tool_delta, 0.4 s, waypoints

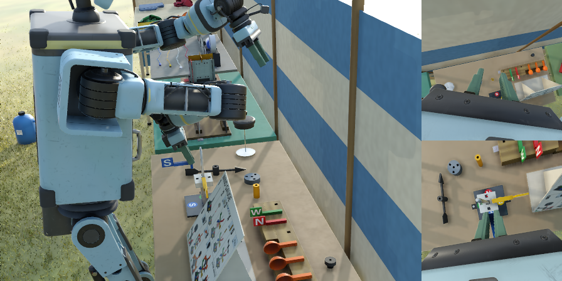R -121 746 1545, 36 93 5, 13 0 -99, 11. L 131 469 1646, 47 87 -17, -32 -1 -95, 36. Base. Camera 1644, -3 41 91, 100 7 0

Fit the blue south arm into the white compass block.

R500487540501500500489 L500500500
